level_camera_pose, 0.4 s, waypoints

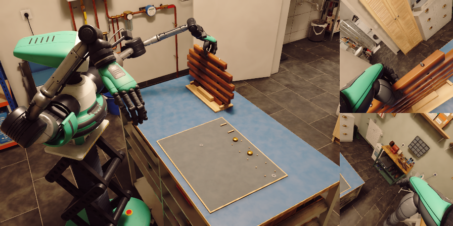R -136 502 724, 0 100 0, 70 0 -71, 96, tips 15 -12 123, 21 106 124, 4 106 125, -13 107 122, -28 104 102. L 196 801 1679, 2 100 2, -91 2 -41, 19, tips 15 -28 124, 20 -62 126, 4 -61 125, -12 -60 122, -27 -57 109. Base. Camera 1096, -3 58 81, 100 5 0
R466625431500600500570500429096t500500500i500500500m500500500r500500500l500500500 L549700670502600502409502459019t500500500i500500500m500500500r500500500l500500500 B500500500

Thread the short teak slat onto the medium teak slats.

R466625431500600501570501429096 L549701670502600502409502459028t500505500i500493500m500493500r500492500l500491500
